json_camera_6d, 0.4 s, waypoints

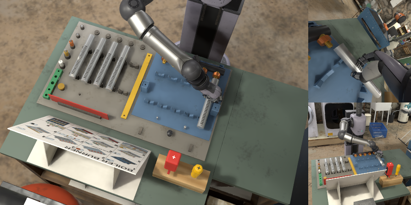R 216 -20 1408, -3 40 91, 94 32 -11, 21, tips 12 22 104, 19 56 105, 5 56 105, -8 36 47. Base. Camera 1344, 3 -39 -92
{"arm": {"position": [0.216, -0.020, 1.408], "rotation": [0.332, -0.858, 0.392, 0.943, 0.317, -0.105], "gripper": 0.021, "thumb": [0.012, 0.022, 0.104], "index": [0.019, 0.056, 0.105], "middle": [0.005, 0.056, 0.105], "ring": [-0.008, 0.036, 0.047]}, "base": [0.000, 0.000, 0.000]}

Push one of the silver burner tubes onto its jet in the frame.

{"arm": {"position": [0.216, -0.023, 1.427], "rotation": [0.322, -0.822, 0.470, 0.944, 0.313, -0.101], "gripper": 0.007, "thumb": [0.015, 0.048, 0.094], "index": [0.018, 0.041, 0.100], "middle": [0.004, 0.043, 0.100], "ring": [-0.008, 0.037, 0.046]}, "base": [0.000, 0.000, 0.000]}
